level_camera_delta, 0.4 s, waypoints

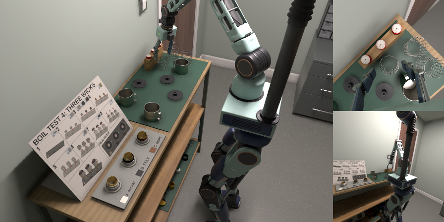R -18 902 1489, -13 98 14, 78 1 62, 88. Base. Camera 1004, 0 67 74, 100 0 0

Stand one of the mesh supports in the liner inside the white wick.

R498534505501500500500
